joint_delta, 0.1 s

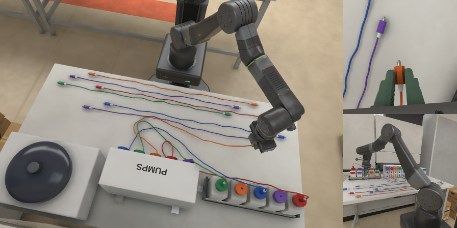R joints -39 46 53 8 79 -77, 569 376 104, -6 13 -99, 90 43 0, 14. Torso joints 347. Base. Camera 967 61 972, -46 -4 -89, -20 98 6

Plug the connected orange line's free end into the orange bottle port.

R470516451351562455486 B500500500
